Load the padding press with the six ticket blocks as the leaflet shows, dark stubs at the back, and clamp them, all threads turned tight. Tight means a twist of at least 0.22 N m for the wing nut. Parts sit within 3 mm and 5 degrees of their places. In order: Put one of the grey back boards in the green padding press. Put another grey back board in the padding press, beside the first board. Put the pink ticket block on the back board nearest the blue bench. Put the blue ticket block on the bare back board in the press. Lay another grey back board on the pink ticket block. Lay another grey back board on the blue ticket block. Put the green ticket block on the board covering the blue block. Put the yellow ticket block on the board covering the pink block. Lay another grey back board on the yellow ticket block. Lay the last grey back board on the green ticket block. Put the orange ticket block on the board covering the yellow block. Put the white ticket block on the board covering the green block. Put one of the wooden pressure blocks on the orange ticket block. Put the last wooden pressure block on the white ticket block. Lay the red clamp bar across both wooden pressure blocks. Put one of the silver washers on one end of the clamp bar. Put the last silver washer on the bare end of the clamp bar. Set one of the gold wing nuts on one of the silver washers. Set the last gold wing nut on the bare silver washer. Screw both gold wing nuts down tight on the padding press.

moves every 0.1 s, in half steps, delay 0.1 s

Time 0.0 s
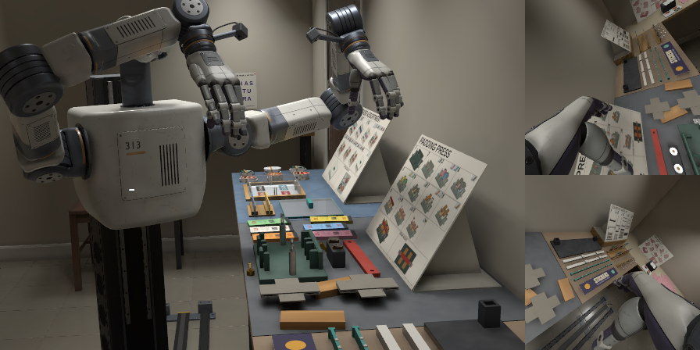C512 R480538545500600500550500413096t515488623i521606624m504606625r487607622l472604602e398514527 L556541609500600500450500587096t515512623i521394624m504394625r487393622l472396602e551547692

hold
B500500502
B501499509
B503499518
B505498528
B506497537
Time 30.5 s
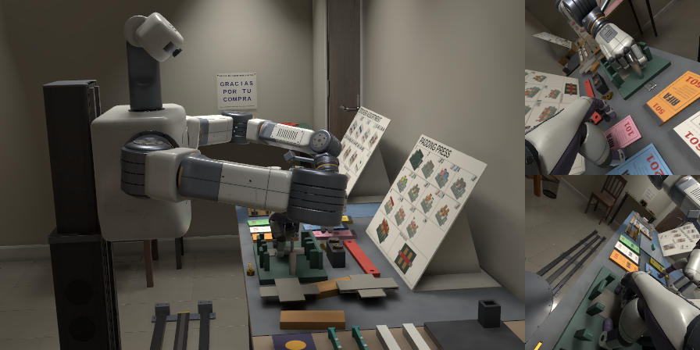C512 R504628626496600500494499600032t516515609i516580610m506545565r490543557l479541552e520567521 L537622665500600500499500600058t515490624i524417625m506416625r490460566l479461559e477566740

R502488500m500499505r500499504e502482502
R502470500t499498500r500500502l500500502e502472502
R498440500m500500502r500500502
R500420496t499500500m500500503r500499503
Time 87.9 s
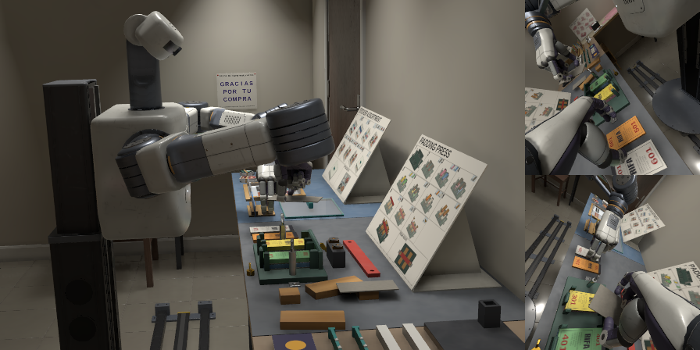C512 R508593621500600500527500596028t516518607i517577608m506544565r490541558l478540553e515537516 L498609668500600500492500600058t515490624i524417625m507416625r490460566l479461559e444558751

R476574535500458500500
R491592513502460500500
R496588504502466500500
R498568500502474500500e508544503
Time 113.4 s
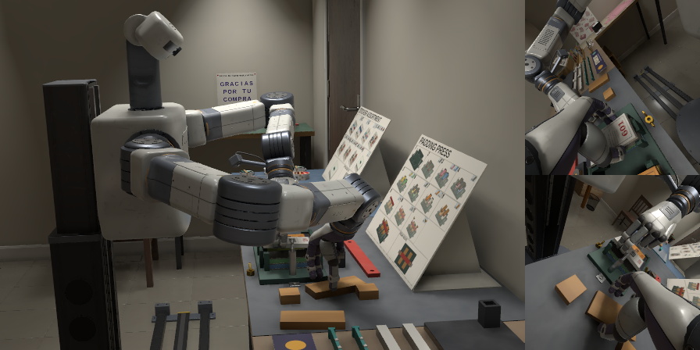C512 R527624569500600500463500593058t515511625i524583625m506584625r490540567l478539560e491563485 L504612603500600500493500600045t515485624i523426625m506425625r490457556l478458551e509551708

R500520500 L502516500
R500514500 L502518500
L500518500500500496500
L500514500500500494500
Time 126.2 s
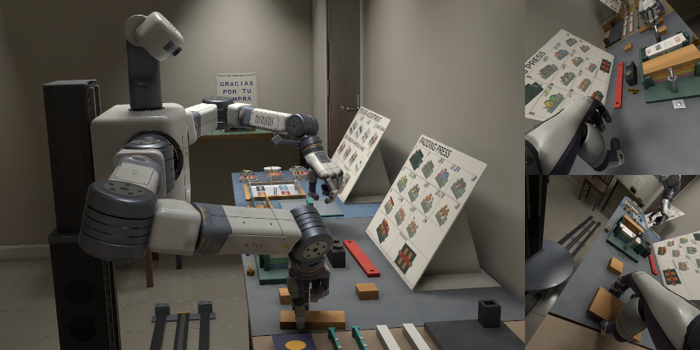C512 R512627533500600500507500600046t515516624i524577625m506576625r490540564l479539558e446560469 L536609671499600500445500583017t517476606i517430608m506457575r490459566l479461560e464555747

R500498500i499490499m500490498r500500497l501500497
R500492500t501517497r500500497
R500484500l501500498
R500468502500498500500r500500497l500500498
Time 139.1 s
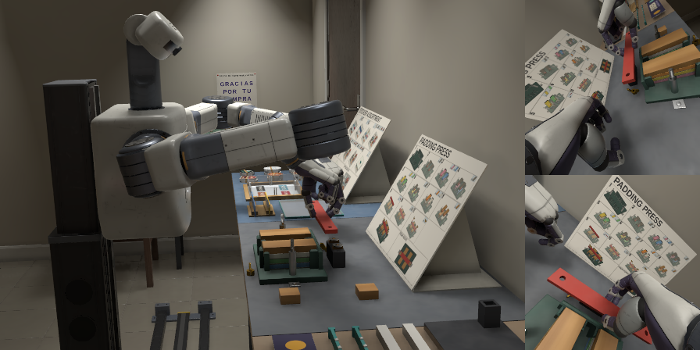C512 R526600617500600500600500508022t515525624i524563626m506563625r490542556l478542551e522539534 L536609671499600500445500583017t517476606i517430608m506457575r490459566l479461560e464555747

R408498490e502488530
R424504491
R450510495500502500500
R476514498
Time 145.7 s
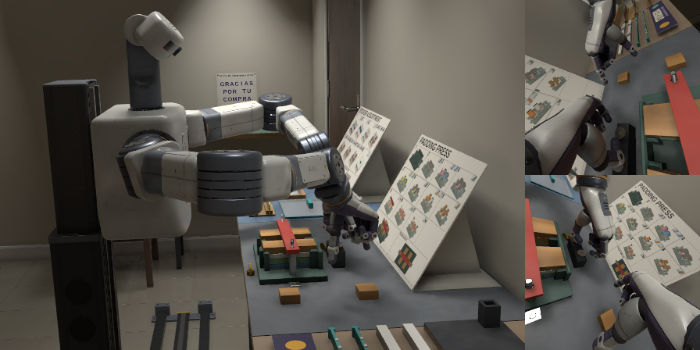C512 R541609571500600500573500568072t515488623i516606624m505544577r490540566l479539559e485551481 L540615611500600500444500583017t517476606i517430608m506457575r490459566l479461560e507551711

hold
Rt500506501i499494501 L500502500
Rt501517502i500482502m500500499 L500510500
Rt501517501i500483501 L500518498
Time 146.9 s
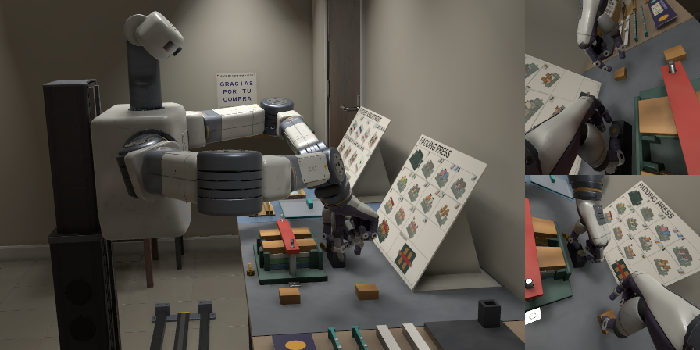C512 R541609571500600500573500568018t515523624i515570625m506544574r490540566l479539559e485551481 L540620611500600501444500583017t517476606i517430608m506457575r490459566l479461560e508555710

Rt500503499i500495499
Rt500502500i500499500
Rt501507499i501493499m500500499l500500499 Lt500496500i500505500
Rt500502500i500499500m499500500l501500500
Rt500499500i500501500m500500501 Lt500496500i500505500
Ri499504501m500500501l500500501 Li501505500
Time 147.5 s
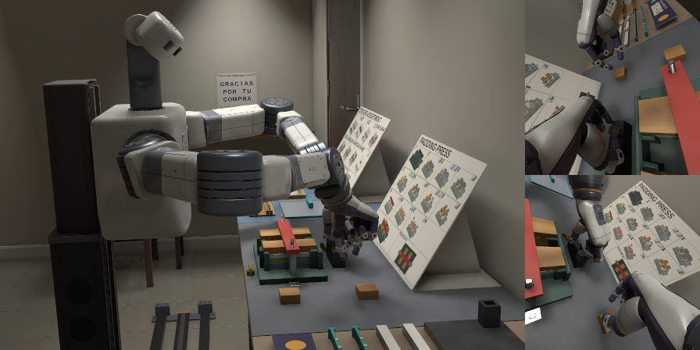C512 R541609571500600500573500568010t516529624i516565625m506544574r490540566l479539559e485551481 L540620611501600501444500583012t517473606i517434608m506457575r490459566l479461560e508555710

Lt501498500i501505500
Li501505500
Lt500501500i500501500
Lt500499498i500502498m500500498r500500498l500500499
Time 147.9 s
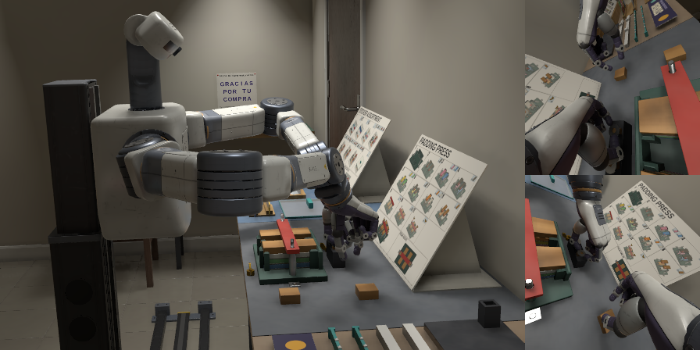C512 R541609571500600500573500568015t515526624i515568626m506544575r490540566l479539560e485551481 L540620611501600500444500583009t518471607i518438608m506457575r490459566l479461560e508555710

L500498500t500497498i500503498m500500497r500500497l501500497
L500492500t500495498i500504498m500500497
L498482500t500496499m500500497r500500497l501500497
L498470498i501505498m500500497r500500497l500500497
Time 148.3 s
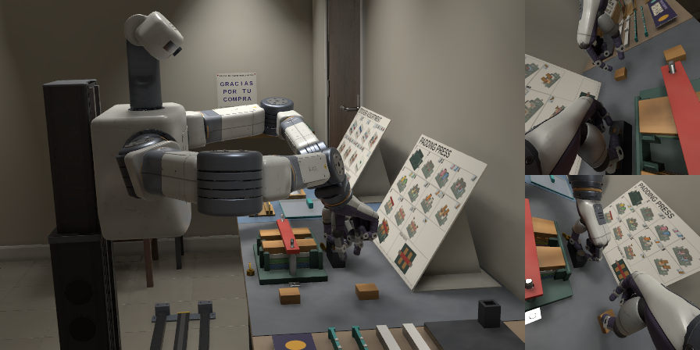C512 R541609571500600500573500568015t515526624i515568626m506544575r490540566l478539560e485551481 L540619611500600501444500583008t518470606i518438608m506457572r490460564l479461557e508554710

L490458493m500500497
L477446481m500500497r500500497l500500498e503464490
L458444465e507460480
L439452450500502502500m500500497r499499497l500499498e514466465
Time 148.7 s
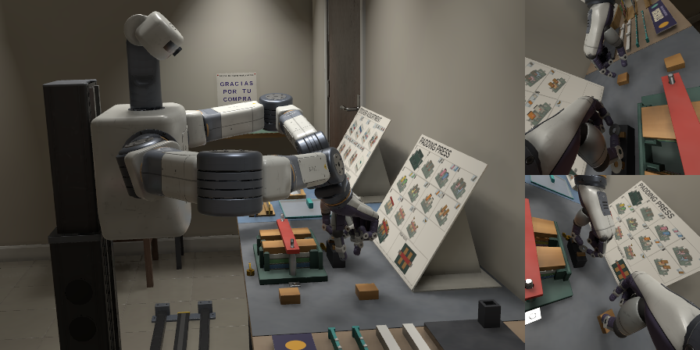C512 R541609571500600500573500568015t515526624i515568626m506544575r490540566l478539560e485550481 L537611609501600500444500583008t518470607i518438608m506457568r491460560l479461554e508548709

L426468441e519476457
L420482435500500502500e524480445
L422492437m500499498r500499499l500499499
L429498443
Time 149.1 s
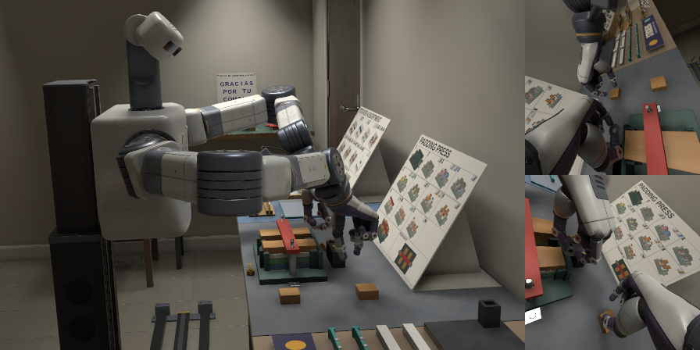C512 R541609571500600500573500568015t515526624i515568626m506544575r490540566l478539560e485551481 L524606598500600500445500583008t518470607i518438608m506457565r490459558l478460553e512544700

L441500452
L458502467t500498498
L475504480t499499499i500503499m500500501r500500501l500500501
L489506491m500500503
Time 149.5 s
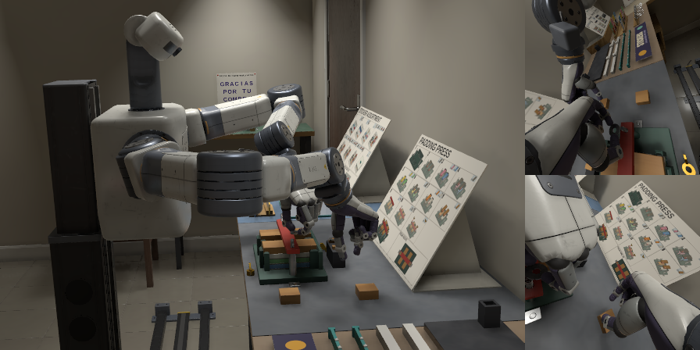C512 R541609571500600500573500568015t515526624i515568626m506544575r490540566l478539560e485551481 L513606590500600500444500583008t518470607i518438608m506456564r490458557l478459552e515544691

Lr500500502l501500502
L500504500
hold
hold
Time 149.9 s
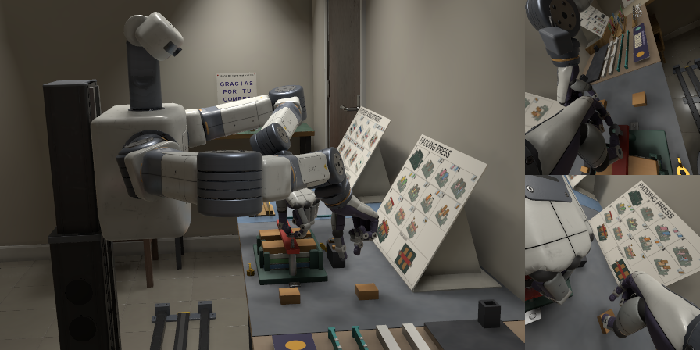C512 R541609571500600500573500568015t515526624i515568626m506544575r490540566l478539560e485551481 L513606589500600500445500583008t517470607i518438608m506456567r490458560l479459554e515545691

hold
L500504500
L500508500500500498500
L500508500
L500506500
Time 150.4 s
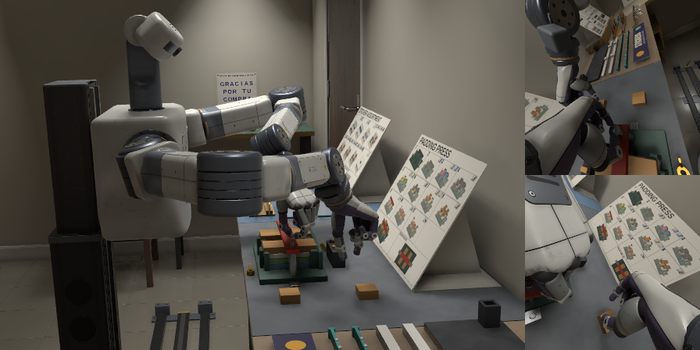C512 R541609571500600500573500568015t515526624i515568626m506544575r490540566l478539560e485551481 L513607589500600500444500583008t517470607i518438608m506456567r490458560l479459554e515546691

L500506500
L500506500
L500506500m500501501r500501501l500501501
L500506500
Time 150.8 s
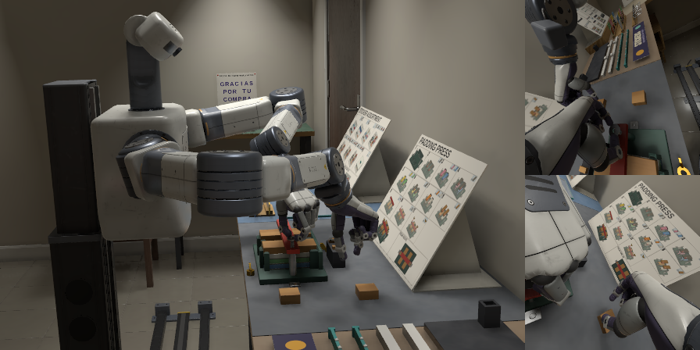C512 R541609571500600500573500568015t515526624i515568626m506544575r490540566l478539560e485551481 L513608589501600500445500583008t517470607i518438608m506456567r490458560l479459554e515546691

hold
hold
hold
L500506500
L498512500
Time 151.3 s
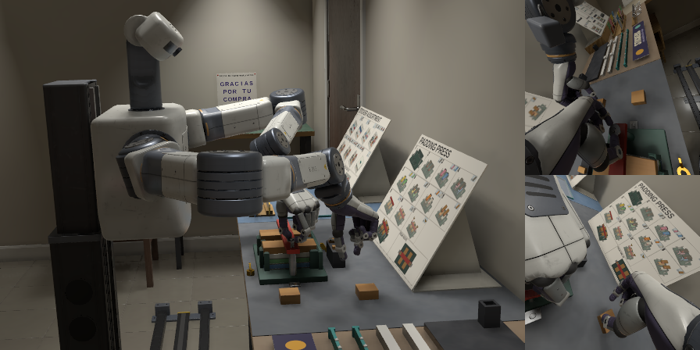C512 R541609571500600500573500568015t515526624i515568626m506544575r490540566l478539560e485551481 L513609589501600500445500583008t517470607i518438608m506457568r490459561l479460555e516547691

L498516500500500502500
L500514500498500502500
L500512500
L500508500
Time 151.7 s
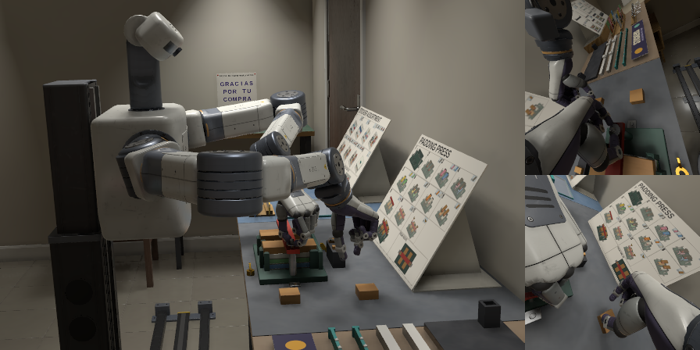C512 R541609571500600500573500568015t515526624i515568626m506544575r490540566l478539560e485551481 L513612589500600500445500583008t517470607i518438608m506457568r490459561l479460555e516549691

L500504500
hold
hold
hold
Lt500500499i500501500
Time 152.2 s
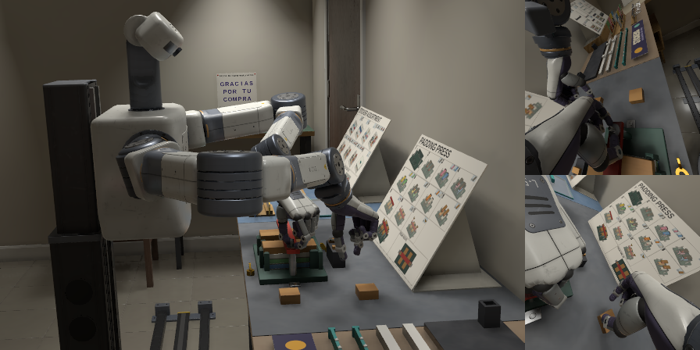C512 R541609571500600500573500568015t515526624i515568626m506544575r490540566l478539560e485551481 L513612589500600499445500583008t517470607i518438608m506457568r490459561l479460555e516550691

Lt500501500i500499500
Lt500504500i500497500
Lt499506501i499494500
Lt500505500i499493500m500500503r500500502l500500502
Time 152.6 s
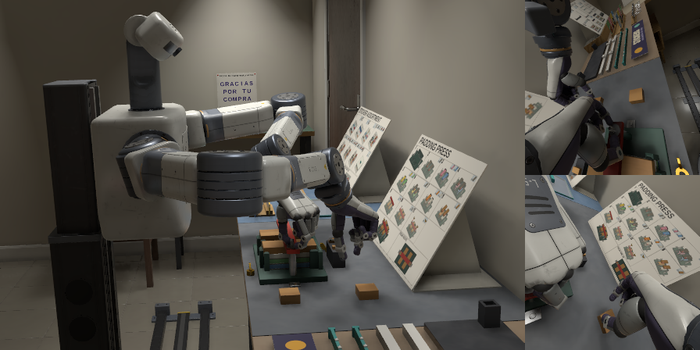C512 R541609571500600500573500568015t515526624i515568626m506544575r490540566l478539560e485551481 L513612589500600499444500583013t517474607i518435608m506457568r490459561l479460555e516550691

Lt500502500m500500505r500501503l500501502
Li500498499m500500505r500501504l501501503
L500498500r500500502
L500486500m500500502r500500502l500500502
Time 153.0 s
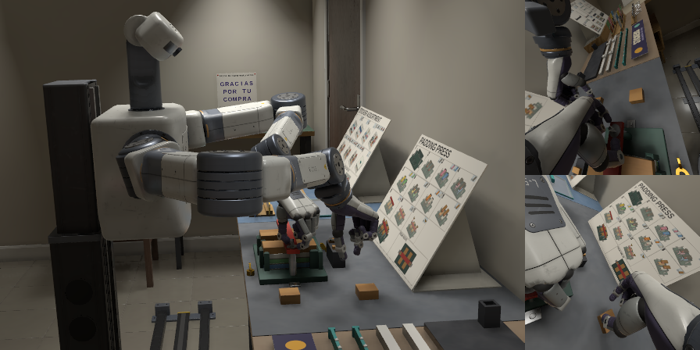C512 R541609571500600500573500568015t515526624i515568626m506544575r490540566l478539560e485551481 L513612589500600499444500583017t517476607i517430608m506457573r490460564l479461558e516550691

L500474502500502500500
L507468510500510500500l500500501e491472521
L517472521500518500500r500500501e484470533
L530482536500528500500e479482551
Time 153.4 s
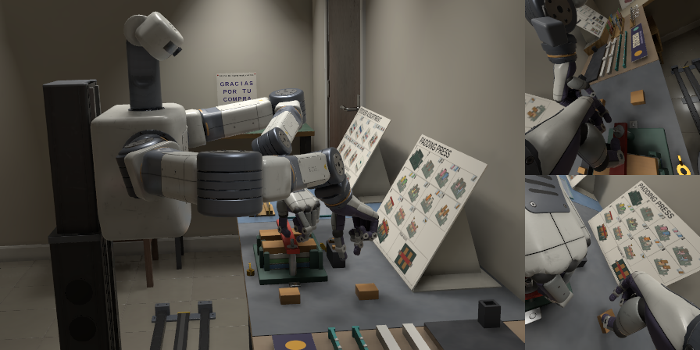C512 R541609571500600500573500568015t515526624i515568626m506544575r490540566l478539560e485551481 L514607591500600500449500586017t517476607i517430607m506457574r490460566l479461559e514545694

L535494544500536500500
L541500549500540500500
L539502549500542500500
R499498510 L539500549500542500500
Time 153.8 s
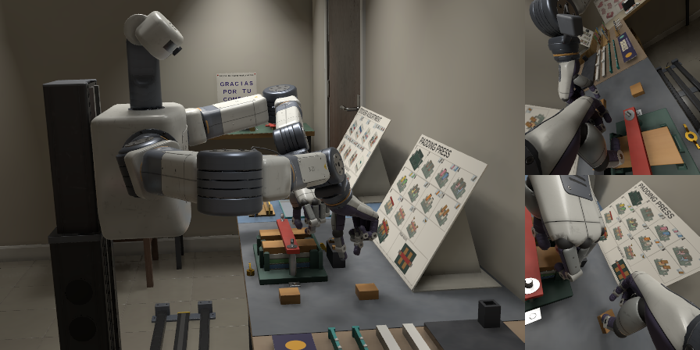C512 R541609571500600500573500568015t515526624i515568626m506544575r490540566l478539560e485550481 L521607599500600500471500596017t517476607i517430607m506457574r490460566l479461559e510546704

R498496524 L541500549500542500500
R497496546 L541502549500542500500
R496498564 L541504551500542500500
R495498574 L539508549500542500500
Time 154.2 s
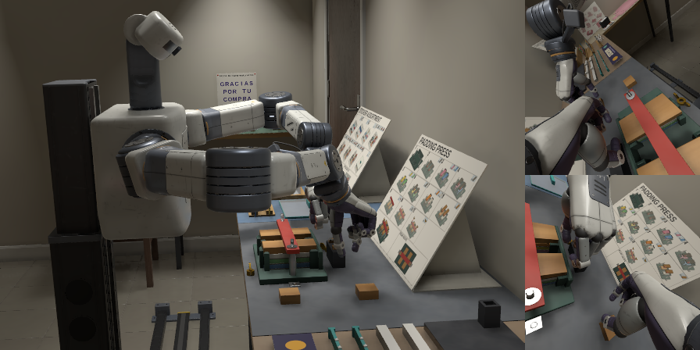C512 R541609578500600500573500568015t515526624i515568626m506544575r490540566l478539560e491549485 L528607609499600500498500600017t517476607i517430607m506457574r490460566l479461559e507552711

R495498574e561486550 L539510549500542500500e494530508
R496500560e547488541 L539512549500542498500
R497502542e532488530 L537514546500542498500
R499504520e517500517 L532522540500540500500
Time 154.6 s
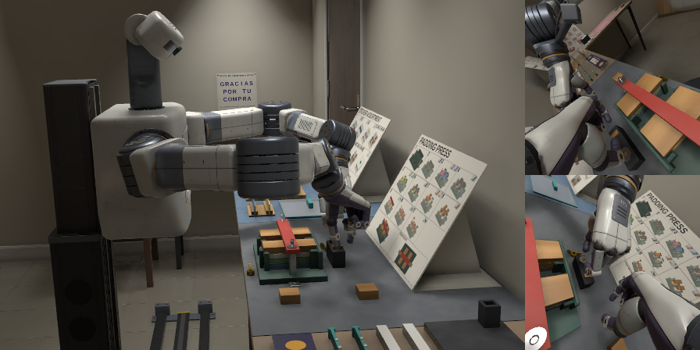C512 R540609590500600500573500568015t515526624i515568626m506544575r490540566l478539560e500547493 L535609618500600500525500597017t517476607i517430607m506457574r490460566l479461559e507558712

R499504508e506498504 L526526532500536500500
R500504500e502504502 L517526521502526500500
L509522511502518498500
L502514502
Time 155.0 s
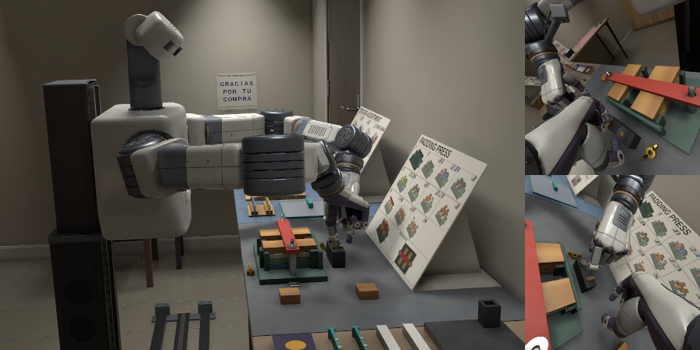C512 R540609591500600500573500568015t515526624i515568626m506544575r490540566l478539560e501547494 L539613622499600500543500590017t517476607i517430607m506457574r490460566l479461559e508562710

L500510500500504500500
hold
hold
hold
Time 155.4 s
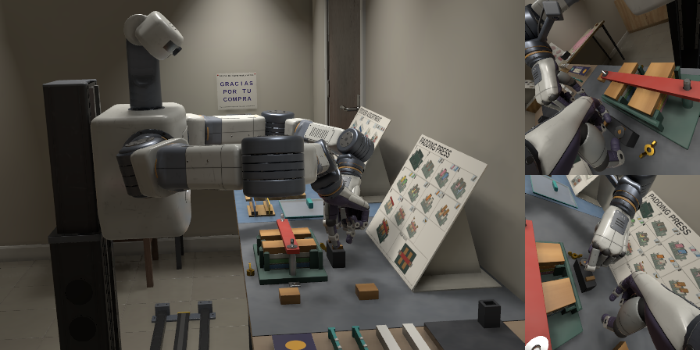C512 R540609591500600500573500568015t515526624i515568626m506544575r490540566l478539560e501548494 L539615622499600500544500590017t517476607i517430607m506457574r490460566l479461559e508563710

L498510500
L496520498500502500500
L496528500
L498526500
L500518500
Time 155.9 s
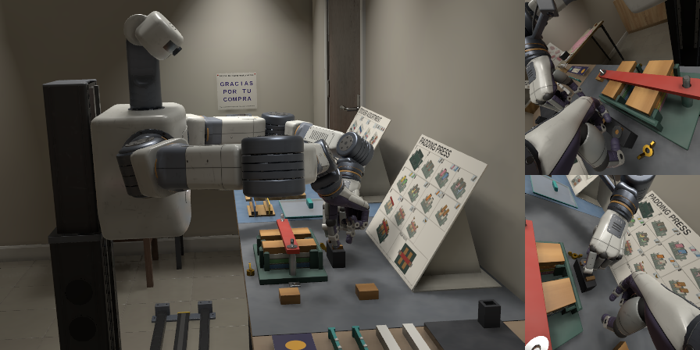C512 R540609591500600500573500568015t515526624i515568626m506544575r490540566l478539560e501548494 L538618622499600500545500589017t517476607i517430607m506457574r490460566l479461559e508565709

L500512500
hold
hold
hold
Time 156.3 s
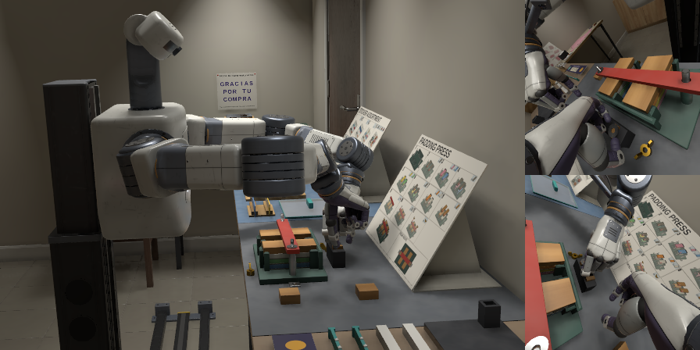C512 R540609591500600500573500568015t515526624i515568626m506544575r490540566l478539560e501548494 L538620622499600500545500589017t517476607i517430607m506457574r490460566l479461559e508566709

Lt500495499i500505500
hold
Li501505500
Li501505500
Li501505500
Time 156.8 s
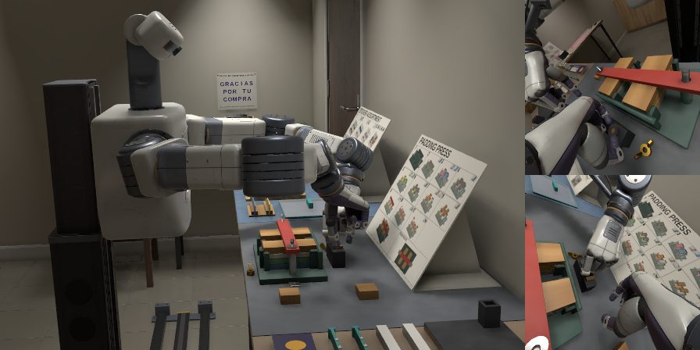C512 R540609591500600500573500568015t515526624i515568626m506544575r490540566l478539560e501548494 L538620622499600500545500589010t517471606i518435608m506457574r490460566l479461559e508566709

Lt500498500i500505500
Lt501500500i500501499
Lt501498499i500502498m500500497r500500497l500499498
Ll501500497
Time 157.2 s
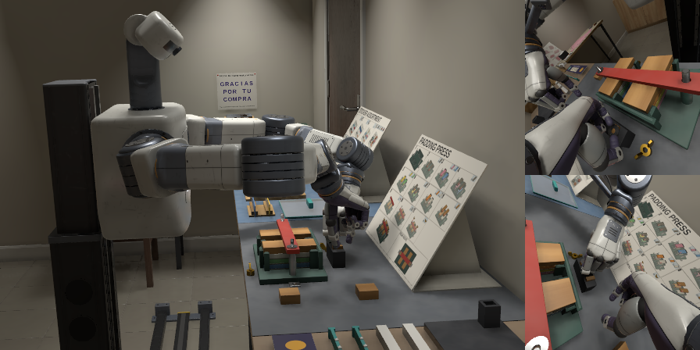C512 R540609591500600500573500568015t515526624i515568626m506544575r490540566l478539560e501548494 L538620622499600500545500589009t517471606i518438608m506457574r490460566l479461559e508566709

L500494500t500496498i500504499m500500497r500500497l501500497
L500486500m500500497r500500497l501499498
L500474500500494500500i501505499m500500497r500500497l500500498
L496466502500488500500t500497499m500500497r500500497l500500498
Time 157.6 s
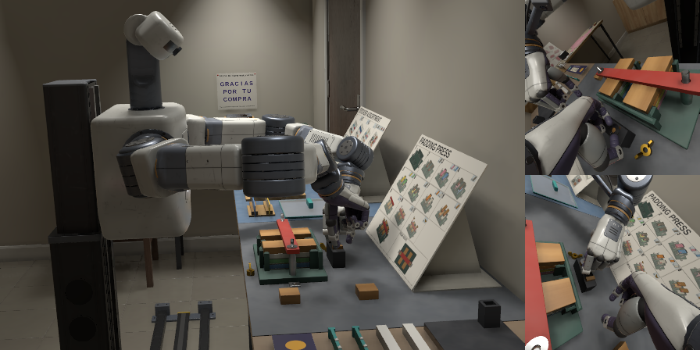C512 R540609591500600500573500568015t515526624i515568626m506544575r490540566l478539560e501548494 L538619622499600500545500589008t518470606i518437608m506457570r490460562l479460556e508565710

L485454509500478500500e484468529
L473448518500470500500m500500497r500499498l500499498e471460548
L456452529500464500500
L444460536500460500500
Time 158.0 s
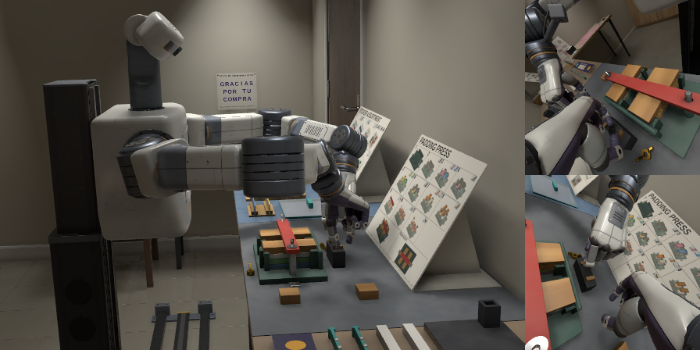C512 R540609591500600500573500568015t515526624i515568626m506544575r490540566l478539560e501548494 L535610624500600500531500595008t518470607i518437609m506457566r490460559l479460553e503558717

L435474542500460500500i501505497m500499498r499499499l500499499
L431484544500460500500
L431492544500460502500
L433494544500460502500
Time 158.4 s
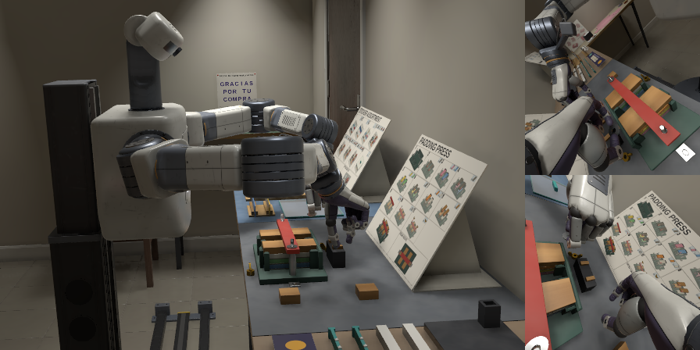C512 R540609591500600501573500568015t515526624i515568626m506544575r490540566l478539560e501548494 L523606632500600500505500600008t518470607i518438608m506456564r490459558l478459552e490555731

L437498542500462502500e424482557
L444500536500466500500e431488548
L456502525500476500500e448494535
L471504516500484502500
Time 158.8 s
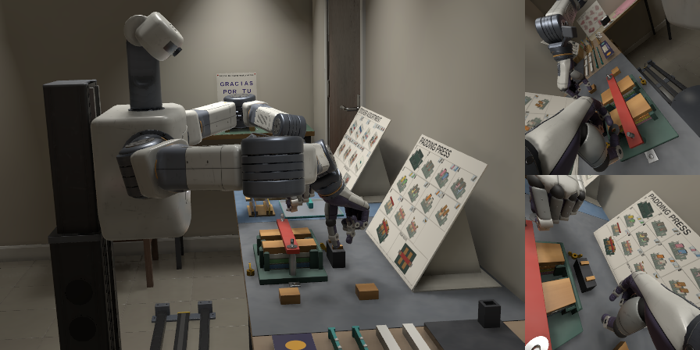C512 R540609591500600500573500568015t515526624i515568626m506544575r490540566l478539560e501548494 L512605640500600500481500598008t518470607i518438608m506456564r490459558l478459552e478553740

L487506509
L498506504
hold
hold
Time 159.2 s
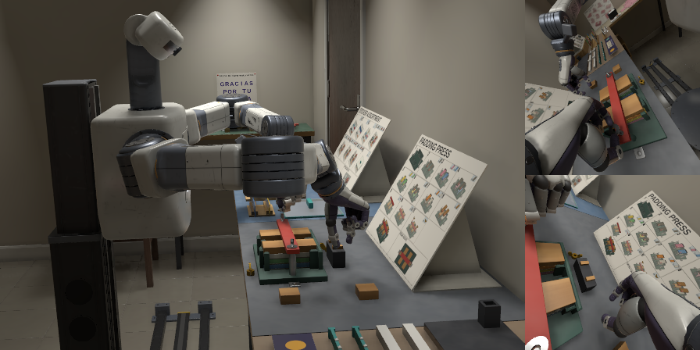C512 R540609591500600500573500568015t515526624i515568626m506544575r490540566l478539560e501548494 L509606641499600500477500597008t518470607i518438608m506456564r490459558l478459552e476553741

hold
L500506500
L498510500
L498510500
L500506500500500498500
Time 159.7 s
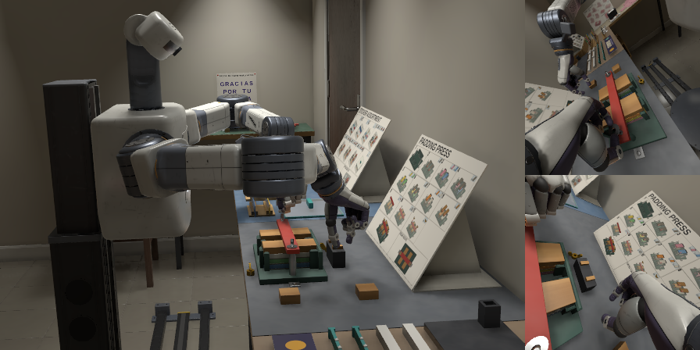C512 R540609591500600500573500568015t515526624i515568626m506544575r490540566l478539560e501548494 L509607641499600500477500597008t518470607i518438608m506456564r490459558l478459552e476554741

L500506500
L500506500
L500506498
L500504500
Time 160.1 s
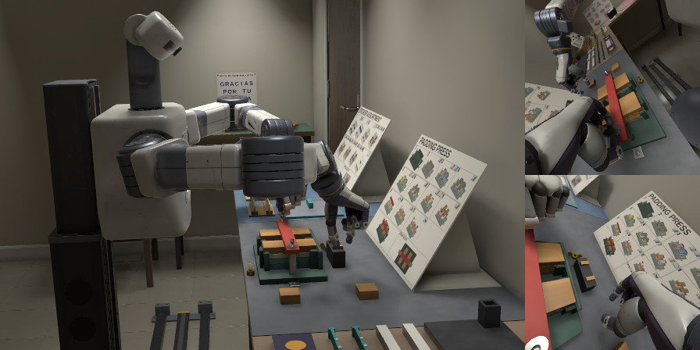C512 R540609591500600500573500568015t515526624i515568626m506544575r490540566l478539560e501548494 L509609641500600500477500597008t518470607i518438608m506456564r490459558l478459552e476554741

L500504500
hold
hold
hold
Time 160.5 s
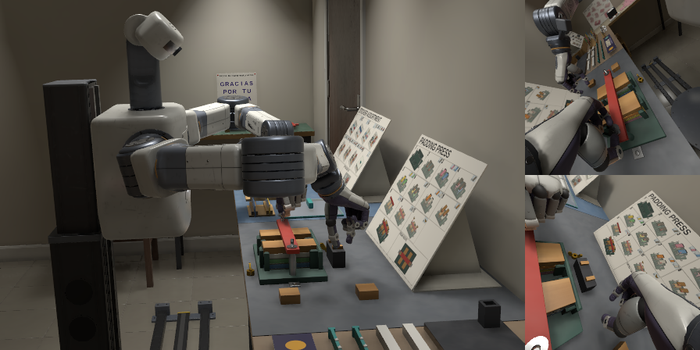C512 R540609591500600500573500568015t515526624i515568626m506544575r490540566l478539560e501548494 L509609641500600500477500597008t518470607i518438608m506456564r490459558l478459552e476554741

L500506500
L500512500
L500516500
L500514500500500502500t499497497i500505498r500499499
L500510500
